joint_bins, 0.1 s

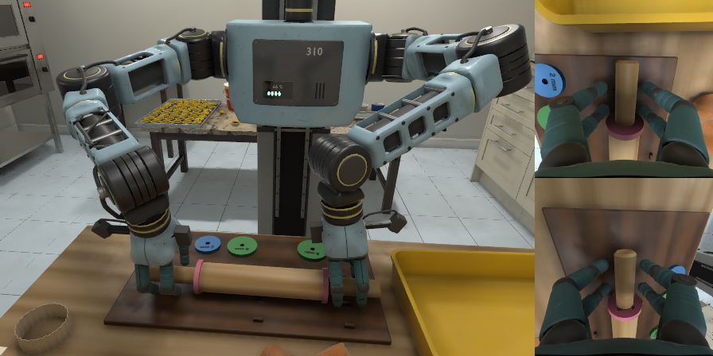R joints 79 38 -89 79 94 -96 -138, 482 -205 43, -30 0 -96, -96 1 30, 40, tips 19 -28 131, 19 28 131, -19 28 131, -19 -27 131. L joints 100 19 -117 88 -83 75 66, 484 91 41, 0 15 -99, 100 0 0, 44, tips 18 31 131, 19 -29 131, -19 -29 131, -19 30 131. Torso joints 634. Base. Camera 943 -13 457, -89 -6 -44, -7 100 1

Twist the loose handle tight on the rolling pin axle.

130 128 129 128 129 126 129 90 128 128 128 128 128 128 128 128 128 128 128 128 130 129 129 130 129 130 128 101 128 128 128 128 128 128 128 128 128 128 128 128 128 128 128 128
